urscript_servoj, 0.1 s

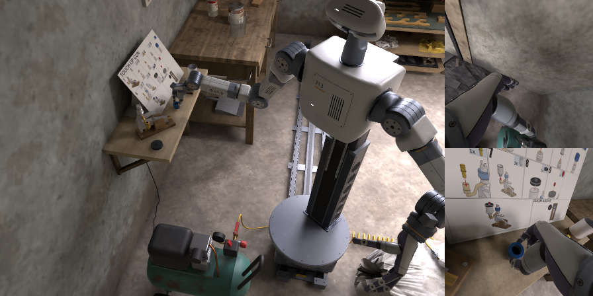R joints -6 27 55 81 3 -64 52, 287 -768 24, 27 -4 -96, -14 -99 0, 20, tips 15 23 124, 15 71 125, 6 44 66, -9 41 59, -21 40 54. L joints -4 55 33 125 -118 82 -73, 493 411 352, 61 -64 -47, -45 -76 46, 96, tips 15 12 123, 21 -106 124, 4 -106 125, -13 -107 122, -28 -104 102. Torso joints 812. Base. Camera 984 483 1215, -42 -53 -74, -76 65 -3
servoj([-0.0996, 0.4737, 0.9668, 1.4207, 0.0548, -1.1235, 0.9103]) # right
rq_move(203) # right
set_thumb([0.015, 0.023, 0.124]) # right
set_index([0.015, 0.071, 0.125]) # right
set_middle([0.006, 0.044, 0.066]) # right
set_ring([-0.009, 0.041, 0.059]) # right
set_little([-0.021, 0.040, 0.054]) # right
servoj([-0.0659, 0.9679, 0.5723, 2.1897, -2.0594, 1.4263, -1.2781]) # left
rq_move(0) # left
set_thumb([0.015, 0.012, 0.123]) # left
set_index([0.021, -0.106, 0.124]) # left
set_middle([0.004, -0.106, 0.125]) # left
set_ring([-0.013, -0.107, 0.122]) # left
set_little([-0.028, -0.104, 0.102]) # left
set_torso([0.812])
set_base([0.000, 0.000, 0.0000])

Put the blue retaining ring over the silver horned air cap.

servoj([-0.1075, 0.4931, 0.9625, 1.4562, 0.1012, -1.1557, 0.8664]) # right
rq_move(241) # right
set_thumb([0.016, 0.036, 0.121]) # right
set_index([0.016, 0.059, 0.122]) # right
set_middle([0.006, 0.044, 0.064]) # right
set_ring([-0.010, 0.042, 0.057]) # right
set_little([-0.021, 0.040, 0.052]) # right
set_base([0.000, 0.000, 0.0001])
